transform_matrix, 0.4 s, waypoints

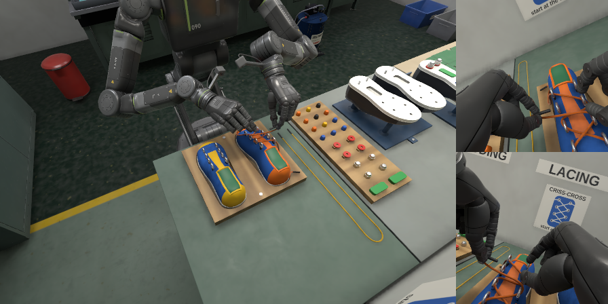R 547 -68 124, 60 46 -66, 73 2 68, 4, tips 15 33 125, 16 60 125, 7 44 75, -9 40 66, -22 39 59. L 560 15 111, 26 -21 -94, -96 -13 -24, 0, tips 15 -39 124, 16 -55 125, 6 -45 66, -10 -42 58, -22 -41 53. Base. Camera 928 -312 604, -56 24 -80, 45 89 -4
right matrix: -0.327 0.733 0.596 0.547 0.885 0.017 0.464 -0.068 0.330 0.680 -0.655 0.124; gripper: 0.004; thumb: 0.015 0.033 0.125; index: 0.016 0.060 0.125; middle: 0.007 0.044 0.075; ring: -0.009 0.040 0.066; little: -0.022 0.039 0.059
left matrix: 0.077 -0.961 0.264 0.560 -0.969 -0.134 -0.206 0.015 0.233 -0.240 -0.942 0.111; gripper: 0.000; thumb: 0.015 -0.039 0.124; index: 0.016 -0.055 0.125; middle: 0.006 -0.045 0.066; ring: -0.010 -0.042 0.058; little: -0.022 -0.041 0.053
base: 0.000 0.000 0.000

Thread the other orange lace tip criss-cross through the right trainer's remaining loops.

right matrix: -0.383 0.719 0.580 0.551 0.856 0.041 0.515 -0.058 0.346 0.694 -0.631 0.124; thumb: 0.016 0.033 0.125; index: 0.015 0.060 0.125; ring: -0.010 0.041 0.066; little: -0.021 0.039 0.059
left matrix: 0.052 -0.965 0.255 0.572 -0.953 -0.124 -0.275 0.010 0.297 -0.229 -0.927 0.094; thumb: 0.016 -0.047 0.122; index: 0.017 -0.048 0.123; little: -0.021 -0.041 0.053
